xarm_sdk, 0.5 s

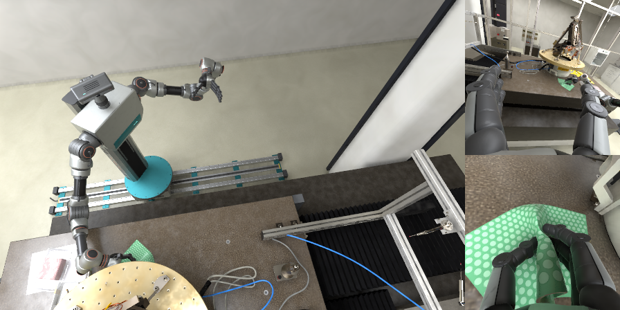R 585 -628 876, 71 29 -64, 57 -77 29, 5, tips 0 -12 144, 23 9 146, 0 10 146, -23 18 146. L 576 270 1317, 49 -87 -7, -85 -49 16, 126, tips 0 76 145, 23 -74 147, 0 -74 147, -23 -74 147. Base. Camera 1135 -534 2371, -22 44 -87, 90 45 0
right.set_servo_cartesian([585.2, -627.9, 875.9, 155.8, -45.4, 54.1])
right.set_gripper_position(31)
right.move_thumb(0.0, -12.4, 143.5)
right.move_index(23.0, 9.3, 145.9)
right.move_middle(0.0, 9.8, 145.9)
right.move_ring(-23.0, 17.6, 146.2)
left.set_servo_cartesian([576.2, 269.7, 1317.5, 113.0, -79.9, 6.7])
left.set_gripper_position(850)
left.move_thumb(0.0, 75.7, 144.9)
left.move_index(23.0, -74.1, 146.5)
left.move_middle(0.0, -74.1, 146.5)
left.move_ring(-23.0, -74.1, 146.5)
base.move(0.0, 0.0, 0.0)

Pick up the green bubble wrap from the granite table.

right.set_servo_cartesian([585.6, -625.9, 878.2, 156.9, -45.7, 53.4])
right.set_gripper_position(53)
right.move_thumb(0.0, -15.2, 144.6)
right.move_index(23.0, 9.8, 146.1)
right.move_middle(0.0, 10.9, 146.2)
right.move_ring(-23.0, 14.7, 146.0)
left.set_servo_cartesian([577.6, 268.6, 1317.1, 113.4, -79.9, 6.3])
base.move(0.0, 0.1, 0.0)
